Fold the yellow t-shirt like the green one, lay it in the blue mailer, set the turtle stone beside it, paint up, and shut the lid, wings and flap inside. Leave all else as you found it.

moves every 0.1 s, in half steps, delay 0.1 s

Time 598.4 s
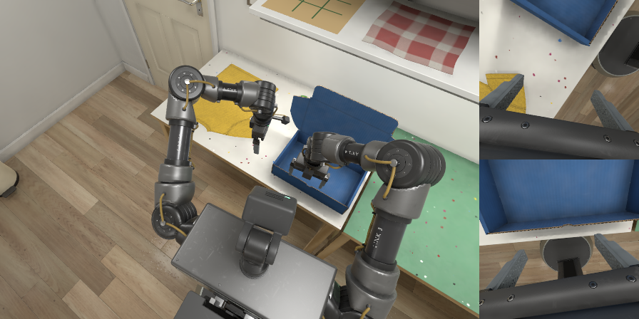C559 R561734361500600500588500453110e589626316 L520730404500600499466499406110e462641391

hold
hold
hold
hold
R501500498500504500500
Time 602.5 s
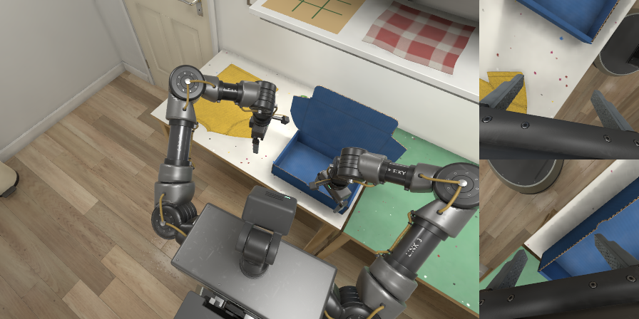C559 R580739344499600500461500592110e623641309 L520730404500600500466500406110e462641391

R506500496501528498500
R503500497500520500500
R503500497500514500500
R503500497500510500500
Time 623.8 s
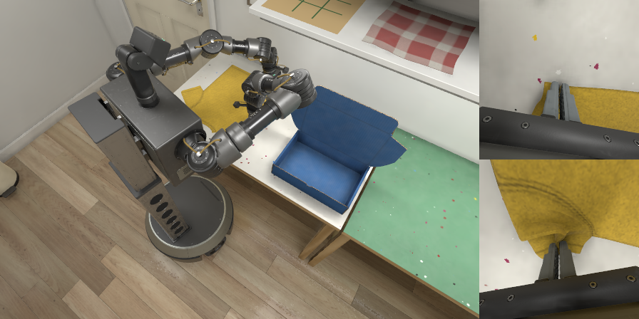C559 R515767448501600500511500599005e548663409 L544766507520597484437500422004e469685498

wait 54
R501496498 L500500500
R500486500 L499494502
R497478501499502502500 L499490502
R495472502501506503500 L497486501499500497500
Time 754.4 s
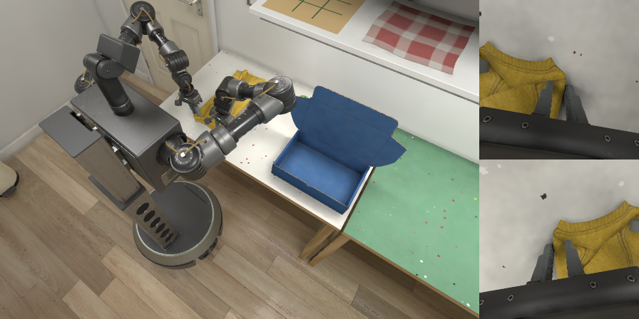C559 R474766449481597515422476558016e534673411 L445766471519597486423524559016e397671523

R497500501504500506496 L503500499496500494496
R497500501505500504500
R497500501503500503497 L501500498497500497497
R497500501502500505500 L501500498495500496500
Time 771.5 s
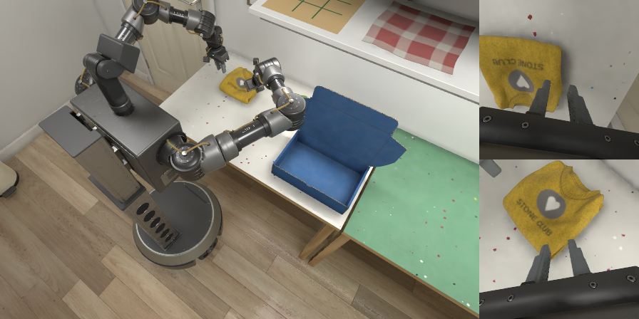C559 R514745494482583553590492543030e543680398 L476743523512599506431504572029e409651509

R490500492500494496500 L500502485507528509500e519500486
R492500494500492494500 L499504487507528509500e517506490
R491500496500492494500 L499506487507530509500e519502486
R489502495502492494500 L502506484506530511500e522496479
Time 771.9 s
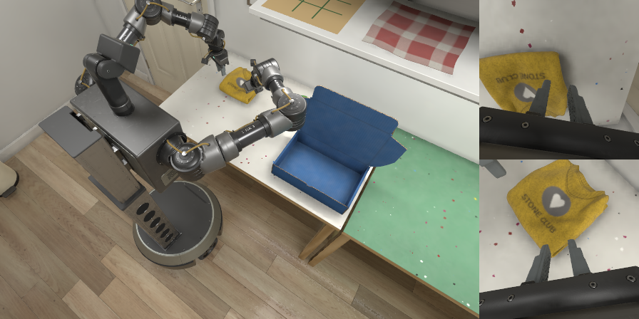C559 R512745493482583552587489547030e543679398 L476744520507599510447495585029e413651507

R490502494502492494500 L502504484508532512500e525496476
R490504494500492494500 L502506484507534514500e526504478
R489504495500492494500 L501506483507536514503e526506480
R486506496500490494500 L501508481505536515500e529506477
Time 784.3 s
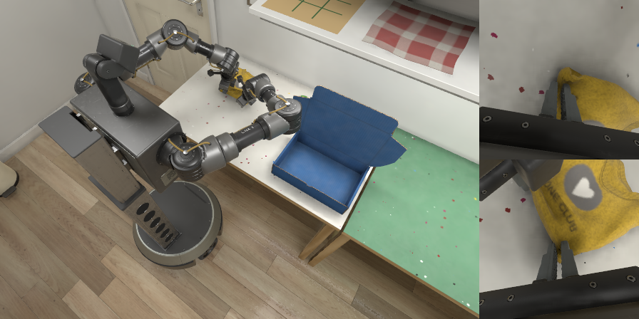C559 R504763491485583553572472564008e542689402 L479764509485596524533482593007e435669492

R501472503503500497500 L499472502503502497500
R501468503506500496500 L499468502503500497500
R499466502507500494500 L499466502505500498500
R502464501507502494500 L501464503506500496500
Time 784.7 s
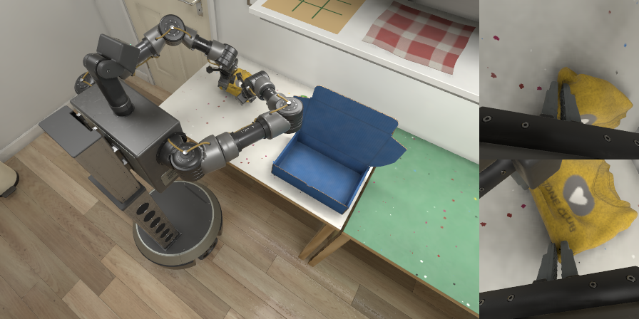C559 R504757492488582556571468562008e543686401 L479758510487596527533479592007e433664492

R500462500506502496500 L501462503506500496500
R500464500506500496500 L499460502506500496500
R499460502509500495500 L499460502506500496500
R499458502509500495500 L499458502506502496500
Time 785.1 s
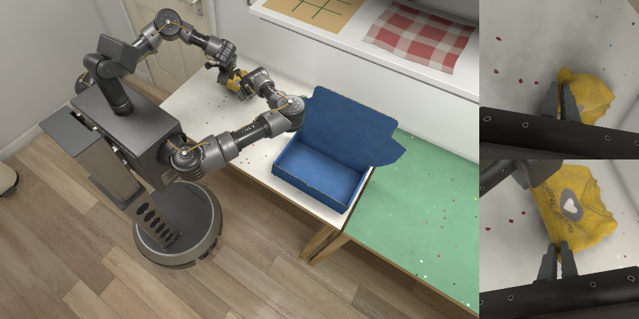C559 R505748492491579561571462560008e543682399 L479749510491595531533473591007e431657492

R500458500507502494500e501472492 L499456502506502496500
R498458499507502494500e498466495 L500456500506500496500
R497456501509502493500 L500454500506500496500
R498454499509500495500 L497454501506502496500
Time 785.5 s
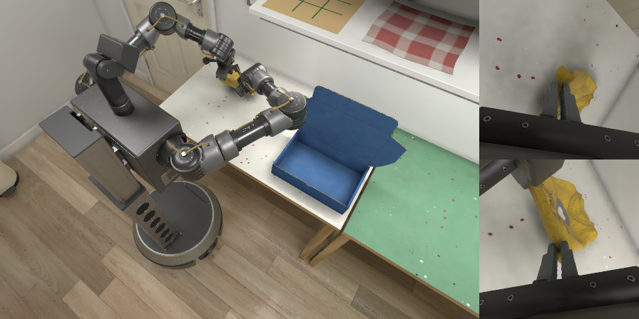C559 R504741492495576565570456557008e543676398 L479741510493594535533469589007e428651491

R500452500507500494500 L499452502506502496500
R498454499507502494500 L499454502506500496500
R497454501507502494500 L499454502506500496500
R496454498509502495500 L497454501508502497500e484456482
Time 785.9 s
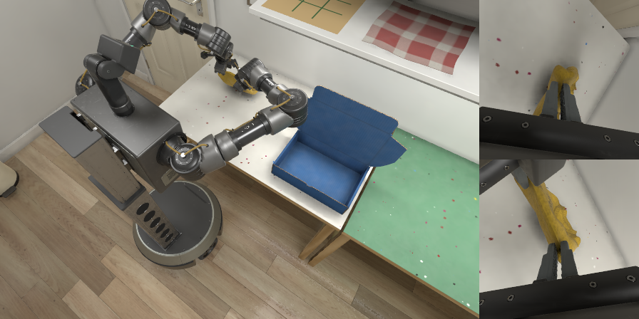C559 R504731492498573569568451554008e543671396 L479731510497592539532464588007e425644489

R497454497509502495500 L494456498508502497500e484450476
R493454495508500492500 L495454496507502494500e482454480
R492454494508502492500 L493454495506502496500
R490456494507502494500 L492454494506502496500
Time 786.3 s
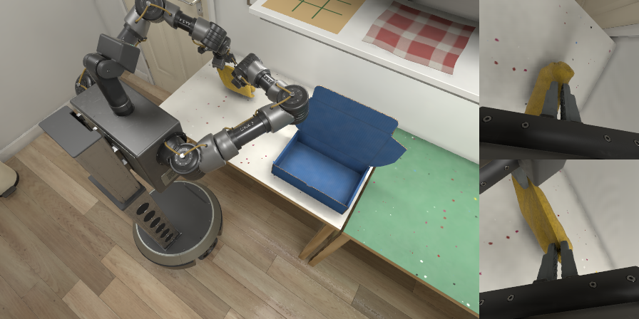C559 R503720491502568573566444550008e542665395 L478720510500590544533458585007e422635485

R488456493507502494500 L490456494506502496500
R489456491507502494500 L489458491504502495500
R488458488507502494500 L487458490504500495500
R486460488506502496500 L486458492506500496500
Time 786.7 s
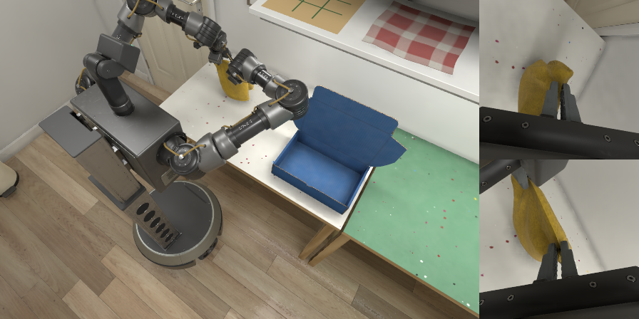C559 R501712489505565576565440547008e540659394 L476712508504588547532455583006e417629484

R485460489506502496500e487464495 L487460490505502498500e476466479
R486462488506502496500e487462495 L488462488505502498500e475460470
R484462487507502494500 L486462488503502497500e476462475
R484464487506502496500 L486464488503502497500
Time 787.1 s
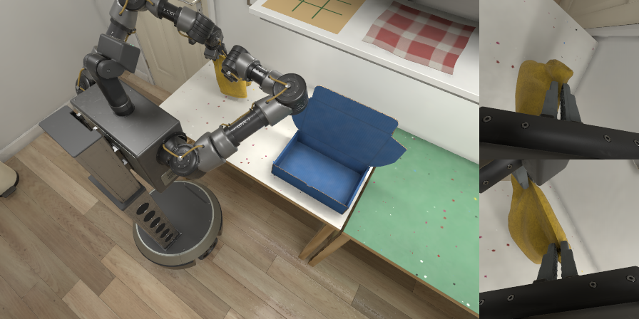C559 R497703486509560579563435542008e538651393 L473703506507586550532451581006e412622479

R484468487504502495500 L485468489503502497500
R488470488504502495500 L487472490503502497500
R485472489503502497500 L487470490503502497500
R488472488503502497500 L487472490503502497500
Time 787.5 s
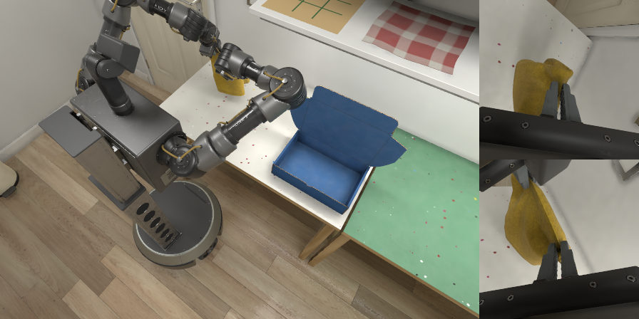C559 R495698484511558581562433540008e535646393 L470698504509585552532448579006e407617477

R488476488503502497500 L489474491503500497500
R489478491503502497500 L490478492503500499500
R490482494 L492482492503502499500
R493488495501500498500 L495488496
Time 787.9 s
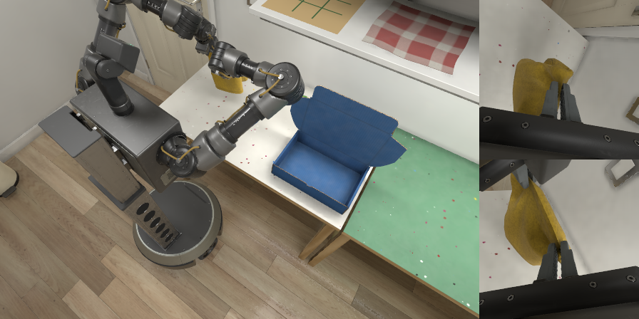C559 R492693482513556582562431538008e532641392 L468693502511584553532446578006e404614476

R497496497501500498500 L496496498
hold
R502500501
hold
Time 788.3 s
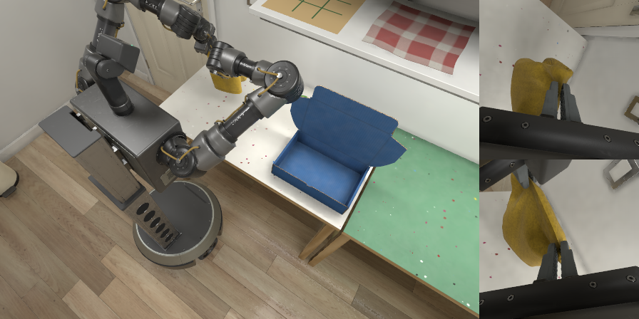C559 R492693482513556582561430538008e532640392 L468693502511584554532446578006e403614476

hold
hold
hold
hold
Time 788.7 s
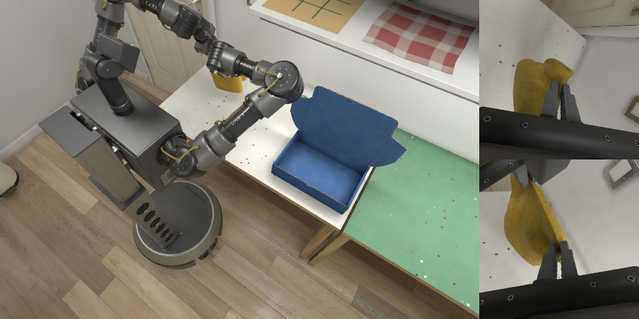C559 R492693482513556582561431538008e532640392 L468693502511584554532446578006e404614476

hold
hold
hold
hold
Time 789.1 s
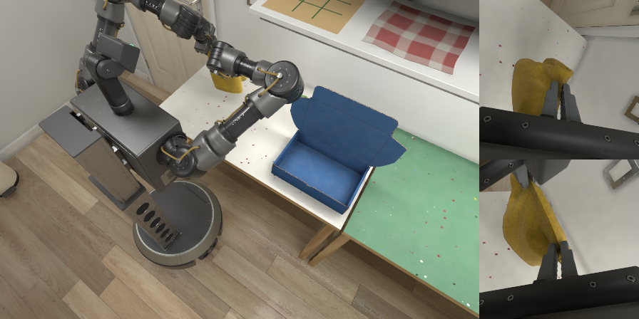C559 R492693482513556582561431538008e532640392 L468693502511584554532446578006e404614476

hold
hold
hold
hold
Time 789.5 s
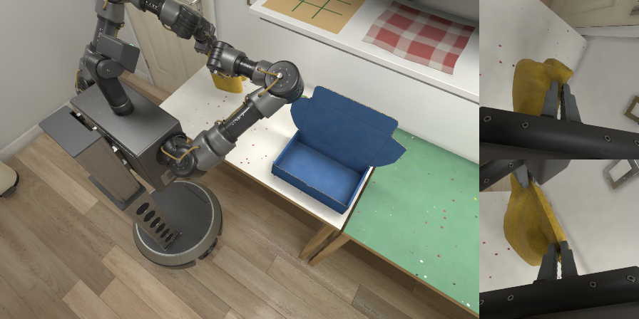C559 R492693482513556582561431538008e532640392 L468693502511584554532446578006e404614476

hold
hold
B500500499
B500500494
B500500485
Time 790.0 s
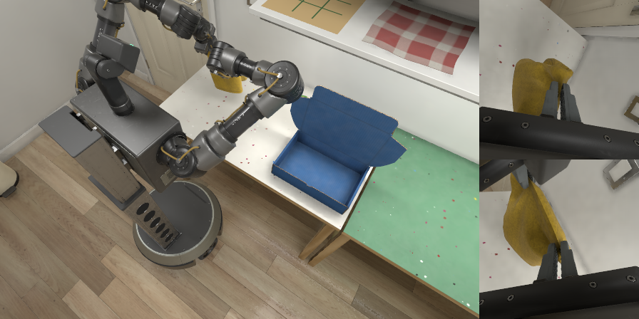C559 R492693482513556582561431537008e532640391 L468693502511584553532446578006e404614476

B500500474
B500500465
R502500496 L503498497 B500500457
R502500496 B500500449
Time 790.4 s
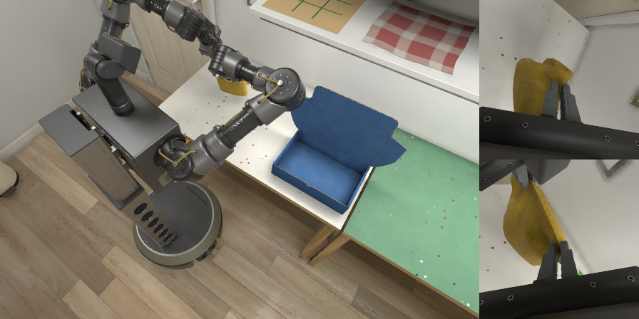C559 R502693472522556580565431531008e532640378 L480693494516584552540446574006e413614475

B500500441
L501500498 B500500435
R501498498 B500500430
R501498498 B500500425
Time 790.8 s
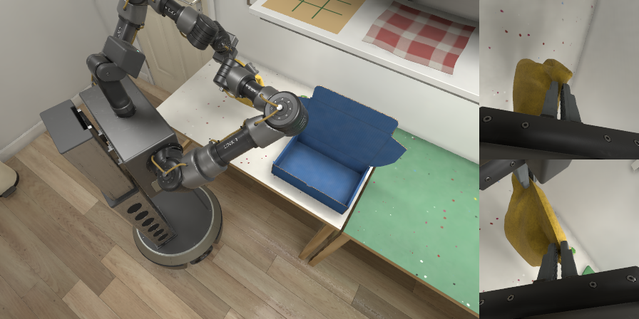C559 R515693453535556575569431520008e529640352 L497693479525584549552446566006e430614470

B500500421
B500500419
R499500497 B500500419
B500500420
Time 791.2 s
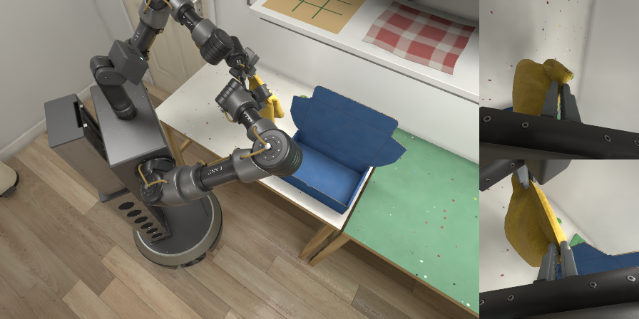C559 R528693423551556565572431503007e517641322 L517693452536584541566446552006e450614459

R498500499500502500500 B500500419
B500500422
B500500426
R499498502 B500500431
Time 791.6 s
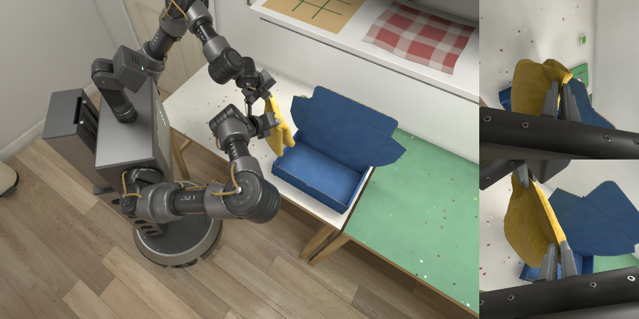C559 R534693387567556549570431483007e499640296 L531693418545584531577446533006e466614445

B500500437
B500500444
B500500451
B500500459
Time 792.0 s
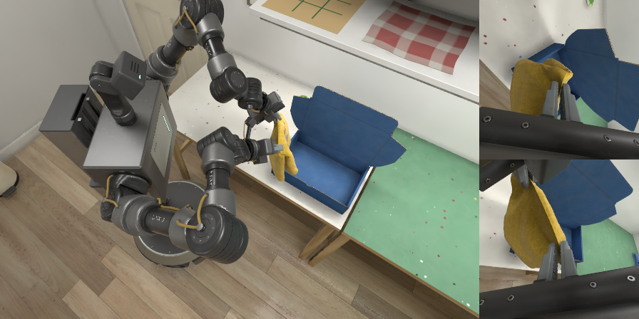C559 R532693364574556536566431472007e483640279 L535693395550584522582446519006e476614432

B500500468
R501500503 L498500504 B500500478
R500500504 B500500487
R500500504500498500500 L500500504 B503500496
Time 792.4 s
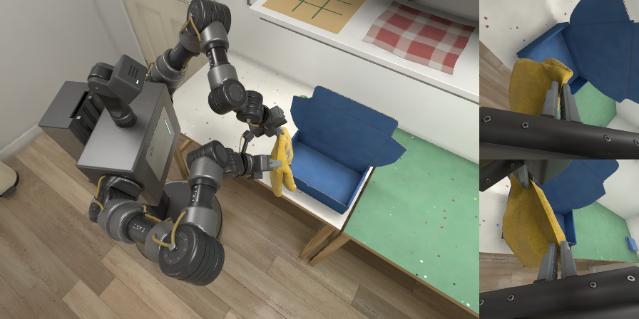C559 R531693354577556531564431467007e475640274 L535693385551584519583446513006e479614426

B514500500
R502500501500500500500 B529500501
B542500501
B547500501
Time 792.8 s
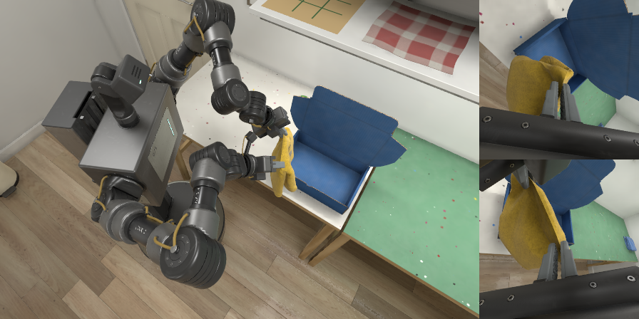C559 R538692353577555531564430467007e486640272 L542692384552583518583446513006e490614425

R507504499 B544500501
B532500501
B516500500
hold
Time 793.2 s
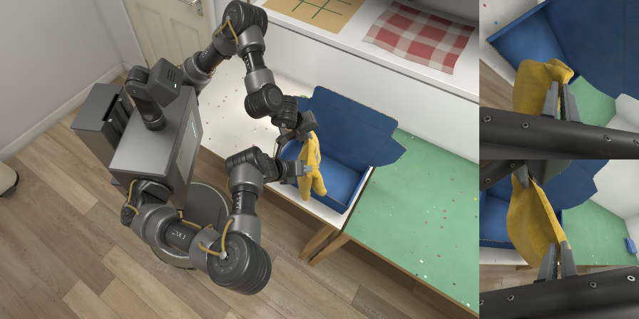C559 R557694351576556532565431467007e500641270 L561694382551584519584447513006e504614423

hold
hold
hold
hold
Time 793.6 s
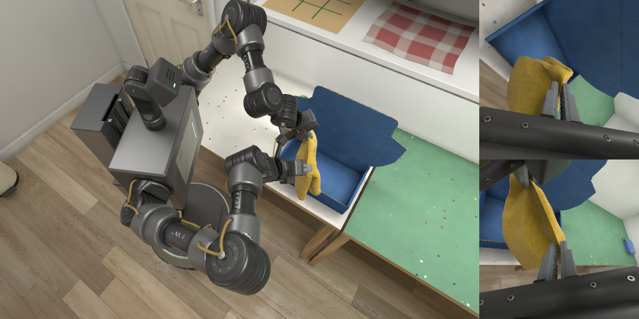C559 R555693351577556531564430467007e500640270 L560693382551584519583446513006e504614423

hold
hold
hold
hold
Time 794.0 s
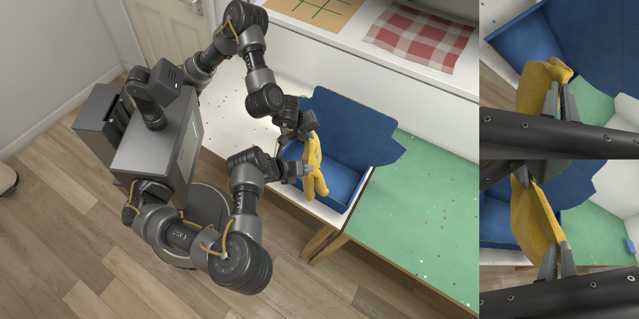C559 R555693351577556532564430467007e500640270 L560693382551584519583446513006e504614423

hold
hold
hold
hold
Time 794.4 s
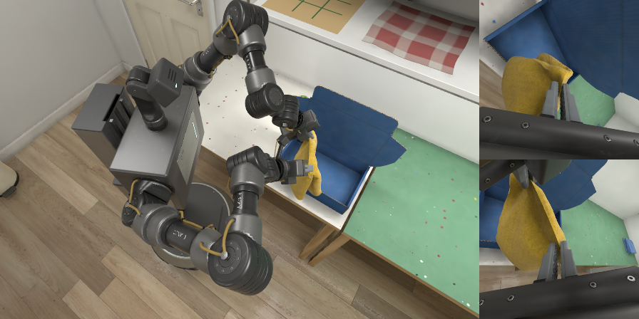C559 R555693351577556532564430467007e500640270 L560693382551584519583446513006e504614423

hold
hold
hold
hold
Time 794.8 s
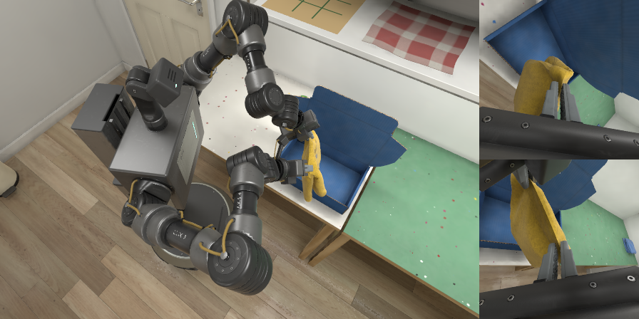C559 R556693351577556532564431467007e500640270 L560693382551584519583446513006e504614423

hold
hold
hold
hold
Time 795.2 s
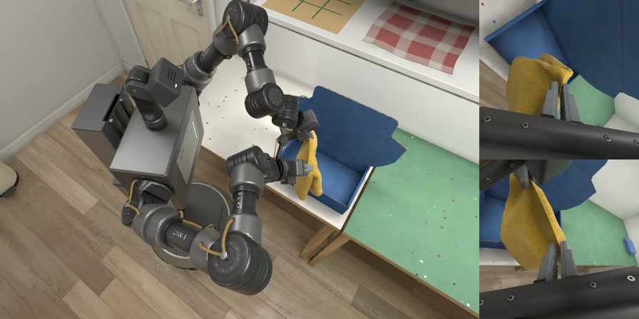C559 R556693351577556532564430467007e500640270 L560693382551584519583446513006e504614423

hold
hold
hold
hold
